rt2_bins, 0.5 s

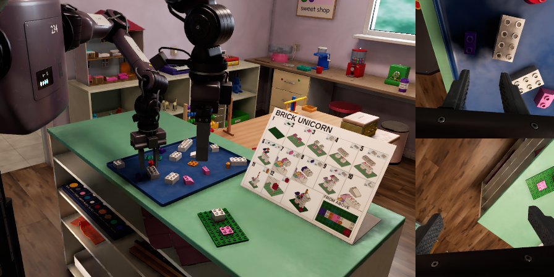R 488 -152 378, 0 0 -100, 0 100 0, 110. L 288 327 75, 1 0 -100, 84 54 0, 38. Base. Camera 509 -782 644, -2 92 -38, 100 4 5

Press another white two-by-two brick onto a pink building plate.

0 128 128 128 128 128 128 0 56 186 123 129 129 141 166 128 128 128
